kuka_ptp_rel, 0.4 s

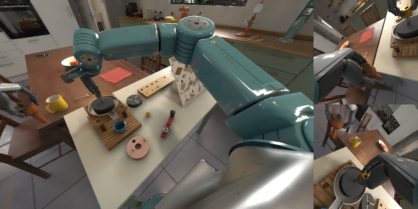R joints 116 20 -100 86 -106 65 -123, 613 -41 202, 0 -2 -100, 97 26 -1, 18, tips 15 28 124, 21 60 125, 4 63 125. L joints 92 31 -61 65 76 -72 -6, 681 197 193, 0 0 -100, -82 57 0, 46, tips 15 -14 124, 22 -74 125, 4 -76 125. Torso joints 237. Base. Camera 163 -47 493, 57 -41 -71, -59 -81 0

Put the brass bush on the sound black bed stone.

R: PTP_REL {A1 -1.11, A2 0.06, A3 -0.68, A4 0.40, A5 -1.35, A6 -0.92, A7 0.91}
R: GRIP(3.7)
L: PTP_REL {A1 0.01, A2 -0.05, A3 -0.01, A4 -0.10, A5 0.01, A6 0.01, A7 -0.05}
L: GRIP(30.9)
